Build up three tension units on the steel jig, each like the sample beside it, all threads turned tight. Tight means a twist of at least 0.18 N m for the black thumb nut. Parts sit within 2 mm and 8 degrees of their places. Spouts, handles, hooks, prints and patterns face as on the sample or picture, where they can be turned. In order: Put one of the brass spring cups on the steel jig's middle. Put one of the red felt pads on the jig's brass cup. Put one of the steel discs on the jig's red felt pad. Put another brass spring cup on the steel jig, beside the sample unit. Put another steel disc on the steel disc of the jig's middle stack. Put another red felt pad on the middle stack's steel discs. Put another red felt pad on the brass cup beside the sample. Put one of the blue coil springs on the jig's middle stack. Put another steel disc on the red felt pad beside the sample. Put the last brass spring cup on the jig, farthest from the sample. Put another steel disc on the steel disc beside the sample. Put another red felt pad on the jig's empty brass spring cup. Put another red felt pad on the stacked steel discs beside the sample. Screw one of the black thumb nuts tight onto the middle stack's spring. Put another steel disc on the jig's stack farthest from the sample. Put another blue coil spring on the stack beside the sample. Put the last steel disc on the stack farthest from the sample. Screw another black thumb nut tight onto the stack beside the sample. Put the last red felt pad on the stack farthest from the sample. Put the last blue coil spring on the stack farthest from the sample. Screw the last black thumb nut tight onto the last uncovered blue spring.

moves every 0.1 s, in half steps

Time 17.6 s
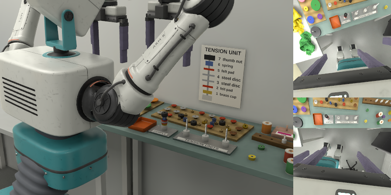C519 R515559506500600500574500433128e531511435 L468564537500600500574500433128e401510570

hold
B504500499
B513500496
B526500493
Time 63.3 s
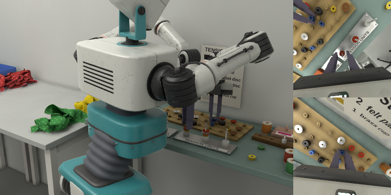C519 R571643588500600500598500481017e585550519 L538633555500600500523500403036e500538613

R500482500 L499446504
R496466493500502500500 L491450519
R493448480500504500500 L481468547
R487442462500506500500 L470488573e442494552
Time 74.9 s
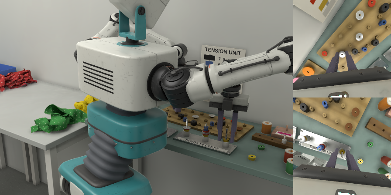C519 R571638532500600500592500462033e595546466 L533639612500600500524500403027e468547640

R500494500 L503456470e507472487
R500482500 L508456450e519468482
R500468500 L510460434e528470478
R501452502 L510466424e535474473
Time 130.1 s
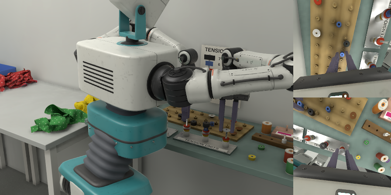C519 R571629532500600500592500461028e597557462 L541641590500600500465500406025e484549633

R500530500 L500500500
R500528500
R500522500500500500510
R500512500500500500509 L500498500500500500493
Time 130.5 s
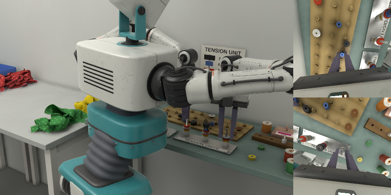C519 R571635532500600500592500462028e598559463 L541641590500600500465500406017e484549633

R500504500 L500496500
L500486500
L499474498500498500500e495480497
L492460490500490500500
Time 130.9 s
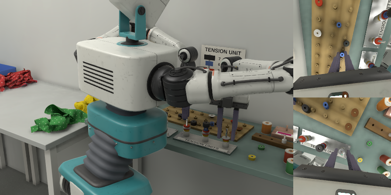C519 R571636532500600500592500462037e598559463 L541638589500600500466500406017e484547633

R500496500 L487450478500482500500
R500482500 L486448464500476500500
R502466500 L485452449500472500500
R504454507 L487460441500470502500
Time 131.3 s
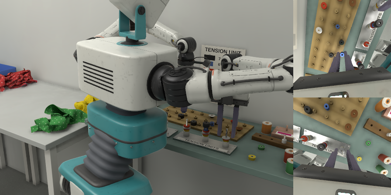C519 R571632532500600500592500462037e598558462 L538627582500600500482500402017e483539630

R506452520 L493464437500470502500
R510470554 L497472434500470500500e524464459
R515490584 L500478432500470500500e527466455
R515504602 L506484433498472500500e529476456
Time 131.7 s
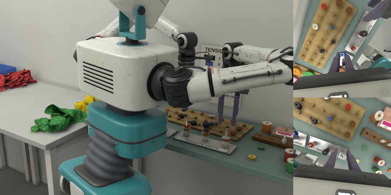C519 R573625543500600500592500462037e598554473 L537621567500600501505501400017e489532621

R509512607 L511488439498474500500
R506518611 L513494454498480500500
R504520612e484502603 L512498468498486500500
R500522611 L509500481498492500500
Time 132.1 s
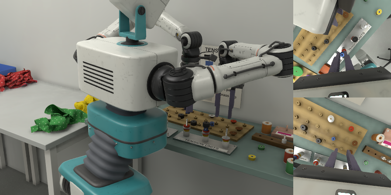C519 R575628567499600499592500461037e597554496 L539619557500600500521500402017e494529613

R496522610 L505502489500496500500
R493524607 L503502495500498500500
R490524601
R490522584
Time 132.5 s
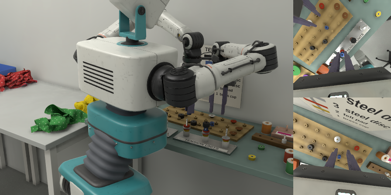C519 R573633590499600499592500461037e589559518 L540619555500600500523500403017e495529612

R491516564
R493512539
R495506521
R498504510
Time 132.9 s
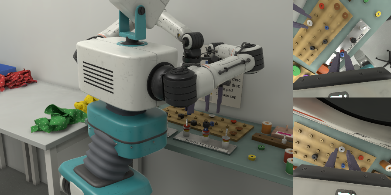C519 R571636600500600499592500461037e583561526 L540619555500600500523500403017e495529612

hold
hold
hold
R500508500
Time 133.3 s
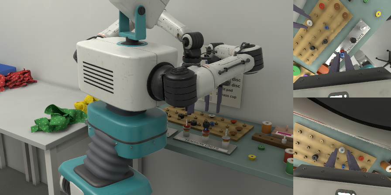C519 R571636600500600500592500462037e583561527 L540619555500600500523500403017e495530612

R500516500
R500522500 L494508499
R500522500 L490514498
R500516500 L492516498
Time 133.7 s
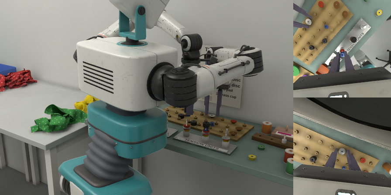C519 R571641600500600500592500462037e583564527 L539621555500600500523500403017e495530612

R500510500500500500485 L494516499
L498516500
L500516500
L500520500
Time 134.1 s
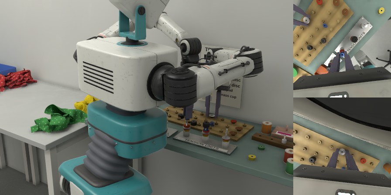C519 R571642600500600500592500462028e583564527 L538625555500600500523500403017e496531612

L500524500
L500526500
R500500500500500500492 L500526500500500500518e507504496
L500518500
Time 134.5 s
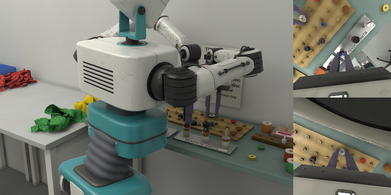C519 R571642600500600500592500462028e583564527 L538630555500600500523500403017e498533611

R500496500 L500506500
R500486500
R501472494
R507458471 L500498500
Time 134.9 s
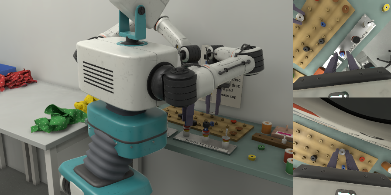C519 R571637599500600500592500462028e583563526 L538631555500600500523500403035e499533611

R515448448 L500494500
R516452426 L500484500
R515460413 L500474502
R510470406e536474412 L498468510500502500500
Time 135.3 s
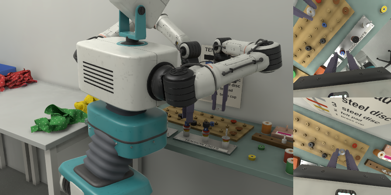C519 R575628582500600501592500462028e591556511 L538626555500600500523500403035e497532612

R507476403e530478410 L497470522500506500500
R505480402e524484409 L500490543500514500500
R501482402e518486410 L508512562500524500500
R499486401e514494409 L517526568500530500500
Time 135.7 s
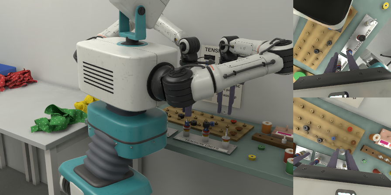C519 R575623561500600501592500462028e597552491 L539626566500600500510500400035e492533618

R497488401e510502408 L523532565500532500500
R494492406e503500412 L529536558502530500500
R489496415 L533536551502528500500
R489500434 L530530538500522500500
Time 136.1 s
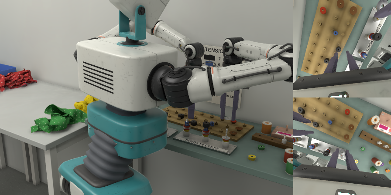C519 R574621541500600501592500462028e598552471 L545633578500600500487500401035e491541624

R491500453 L525522525500516498500
R493502470 L518514512502510499500
R496502483 L511508505502506500500
R498502493
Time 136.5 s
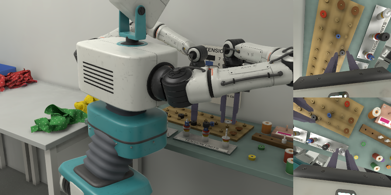C519 R573622535500600500592500462028e597554465 L549636581499600500480500402035e493545625

L500502500
hold
L500500500
R500500498
R496508491 L500510500
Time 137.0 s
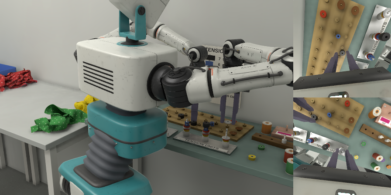C519 R572622535500600500592500462028e597554465 L549636581500600500480500402035e493545625

R494514484 L499520498
R495516485 L499528498
R496516491 L500528500
R499516496 L500520500
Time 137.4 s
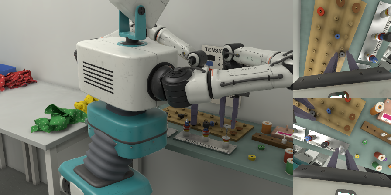C519 R571625532500600500592500462028e597555462 L549642580499600500480500402035e494548625

R500516500 L500512500499500498479e500500500
R500522500
R500530500 L500500500500500500500
R500534500 L500500500
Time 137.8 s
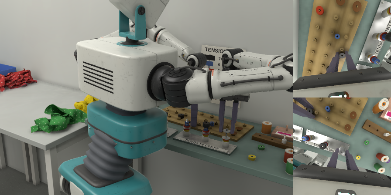C519 R571630532500600500592500462028e598558462 L548643580500600500480500402025e494548625

R500532500502500500510
R500520500502500499505
R500508500
L500498500
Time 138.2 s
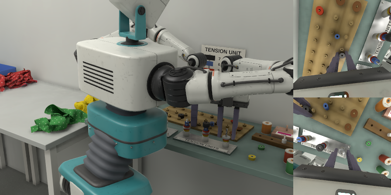C519 R571635532500600501592500461033e598560462 L549643580500600500480500402025e494548625

L500496500
L500484500
R500496500 L500472500500498500500
R500486500 L496462499500478500500
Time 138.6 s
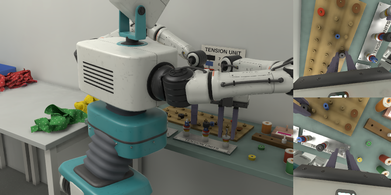C519 R571635532500600501592500462033e598560462 L549640580500600500481500402025e494546625

R500474500 L491460496500456500500
R502462500 L487464493500436500500e487464493
R506456508 L486472490500420502500e488462489
R521468526e501478521 L483476486500416502500e489464487
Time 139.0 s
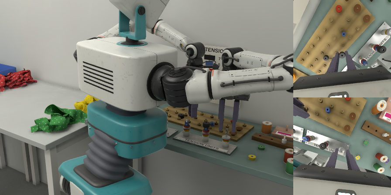C519 R572627533500600501592500461033e597557462 L546632579500600500527500404025e491539623

R533486549 L483478486500416502500e489462485
R542502572 L483480484500414500500
R549512588 L484480480498414500500
R547518598500500500500 L483482477498416500500
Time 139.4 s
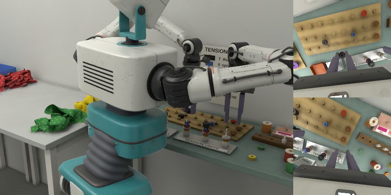C519 R581626547500600500592500461033e599555475 L542627575500600500579500439025e489531620

R542522601 L483484477500414502500e492460473
R537526602 L483484477500414502500e494458466
R532526598 L486486474500416500500e492460465
R524526588 L486488474498416500500e492462463
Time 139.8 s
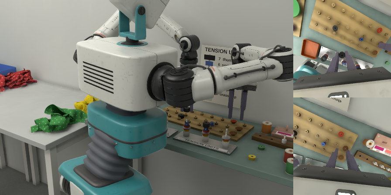C519 R589632569499600499592501461033e597558495 L539624570500600500600500500025e487522613

R517522576 L486488472498414500500
R509518556 L489488471500414500500
R505512538 L489492471500414502500
R503508523 L491494469500416502500
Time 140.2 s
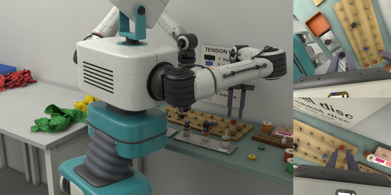C519 R591635582500600500592500462033e594561508 L536622564500600500580500561025e486514603

R501504515 L493494470500418500500e494466441
R501502506 L496496472500424500500
L498498475498434500500
L500500482498450500500
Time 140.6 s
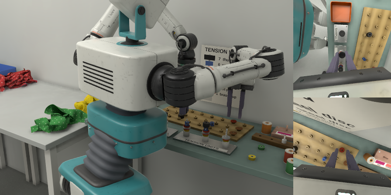C519 R591636584500600500592500462033e593561509 L535621557500600500534500594025e485508591

L501502488500466500500
L502500492500478500500
L501500496500486500500
R500500502
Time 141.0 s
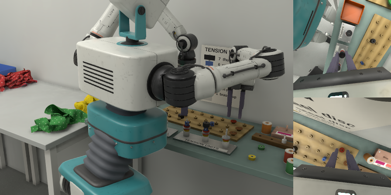C519 R591636584500600500592500461033e593561509 L535621555500600500515500599025e485507587

hold
L500500498
hold
hold
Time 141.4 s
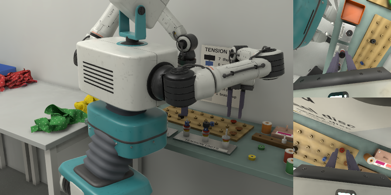C519 R591636584500600500592500461033e593561509 L535621555500600500515500599025e485507587

hold
L506508499
L515516499
L513518499
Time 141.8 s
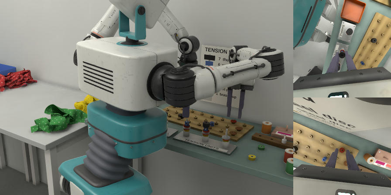C519 R591636584500600500592500461033e593561509 L537623555500600500515500599025e487508587

L509516498
L504514499
L502514500
L500514502
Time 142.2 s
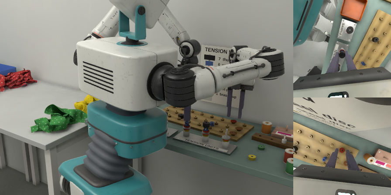C519 R591636584500600500592500461033e593561509 L538626555500600500515500599025e490510586

L500512500
L500510500
L500504500502508500500
L500502500500548500500
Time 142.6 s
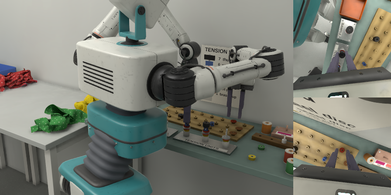C519 R591636584500600500592500461033e593561509 L538628555500600500522500598025e491510586

L500502500500594500500e509520541
L500502500500614500500
L500502500500618500500
L500502500500618500500
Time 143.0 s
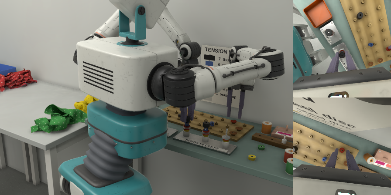C519 R591636584500600500592500461033e593561509 L538628555500600500588500548025e493516596

L500502500500618500500e512536546
L498502500500618500500
L498502500500618500500e509538539
L498502500500618500500
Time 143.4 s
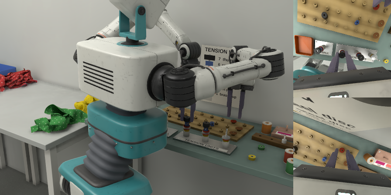C519 R591636584500600500592500461033e593561509 L538628555500600501592500462025e496524606

L498502500500618500500e509538533
L498502500500618500500
L498502500500618500500e508534527
L498502501500618500500
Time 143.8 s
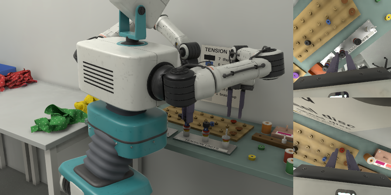C519 R591636584500600500592500461033e593561509 L538628555501600500528500404025e498533612

L498502501500618500500e506534520
L498502501500618500500
R500500500 L498502501500610502510
L498502501500568502500e502514509
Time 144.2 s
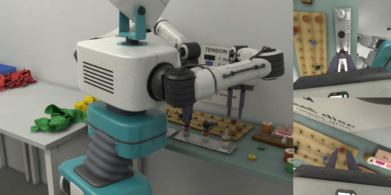C519 R591636584500600500592500461033e593561509 L538628555500600500449500414025e499540616

hold
L497502503502504500500
L498500500500500500500
hold
hold
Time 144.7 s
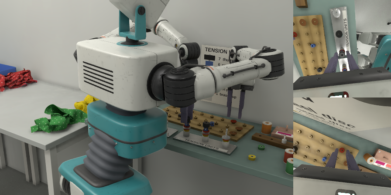C519 R591636584500600500592500461033e593561509 L538628555500600500445500416035e499540616

hold
L500500500500450500500
L500500500500400500500
L500500500500384500500e494468484
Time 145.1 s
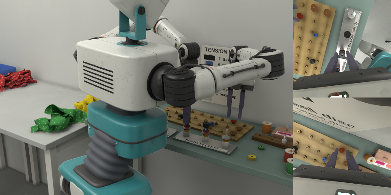C519 R591636584500600500592500461033e593561509 L538628555500600500490500401035e499538615

L502500500500382500500
L500500500500382500500
L500500500500382500500e491464477
L500500500500382500500
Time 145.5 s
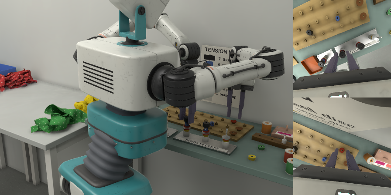C519 R591636584500600500592500461033e593561509 L538628555500600501571500430035e497530610

L500500500500382500500e491462471
L500500500498384500500
L500500500498384500500e489462467
L500500500500382502500
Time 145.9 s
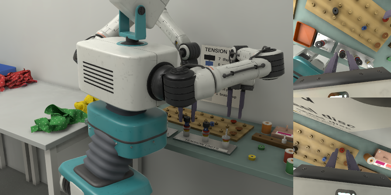C519 R591636584500600500592500461033e593561509 L538629555500600500599500511035e495522604

L500500500500382500500e488462454
L500500500500382500500
L500500500500382500500
L502500500500384500500e486466445
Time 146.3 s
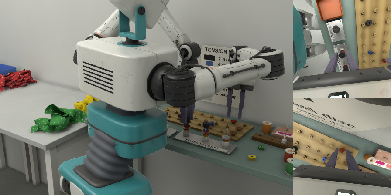C519 R591636584500600500592500461033e593561509 L538629555500600500553500585035e493515593

L500500500500384500500
L500500500500382500500e490480463
L500500500500382500500e496494489
L500500500500384500500e500500502
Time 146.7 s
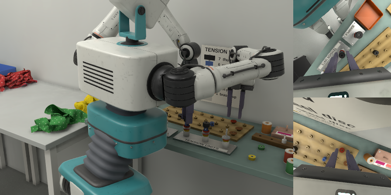C519 R591636584500600500592500461033e593561509 L538629555500600500467500594035e491510585

L500500500500384500500e500500502
L498500500500382500500e500500500
L500500500500382500500e500500500
L500500500500382500500e500500500
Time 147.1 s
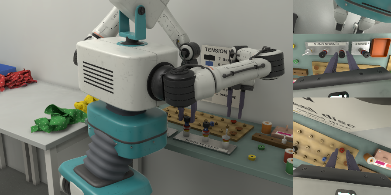C519 R591636584500600500592500461033e593561509 L538629555500600500406500534035e491510585

L500500500500382500500e499498496
L500500500500384500500
L500500500500392500479
L500500500500432500500
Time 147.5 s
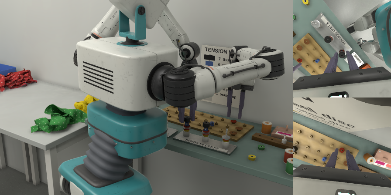C519 R591636584500600500592500461033e593561509 L538629555500600500411501454035e490508579

L500500500500476500500
L500500500
hold
hold
hold
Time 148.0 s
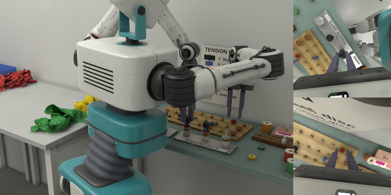C519 R591636584500600500592500461033e593561509 L538629555500600500413500450025e489508578

hold
L500500498500550500500
L500500498500600500500
L499500498500616500500
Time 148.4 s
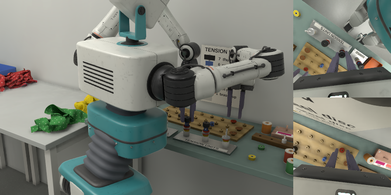C519 R591636584500600500592500461033e593561509 L538629555500600501400500495025e491510583

L499498498500618500500
L498498500500620502500
L498498500498620501500
L498498500498618501500
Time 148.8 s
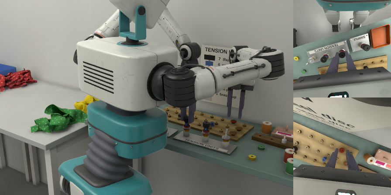C519 R591636584500600500592500461033e593561509 L538629555500600500434500575025e493516595

L496498499500618500500
L496498499500620500500
L496498501500620502500
L496498501500618502500
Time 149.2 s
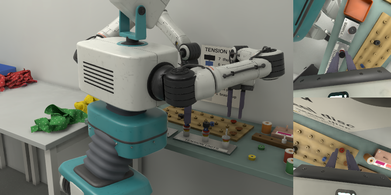C519 R591636584500600500592500461033e593561509 L538629555501600500517500599025e496525606

L496498501500618500500
L496498501500620500500e508536529
L497498503501620502500
L497498503502618500500
